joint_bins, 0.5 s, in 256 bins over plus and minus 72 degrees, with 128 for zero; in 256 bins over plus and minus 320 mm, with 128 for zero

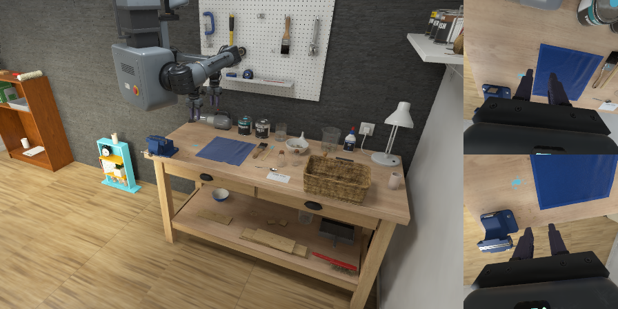R joints 100 -4 -109 109 -68 3 -1, 311 67 1147, 0 0 -100, 40 -92 0, 32. L joints 87 27 -95 78 -84 -1 -16, 555 173 1148, 0 0 -100, 39 -92 0, 32. Torso joints 646. Base. Camera -623 -1288 1812, 59 64 -50, 74 -67 0

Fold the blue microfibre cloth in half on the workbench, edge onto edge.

127 128 127 128 129 127 128 86 127 128 128 128 129 128 128 86 108 128 128 128
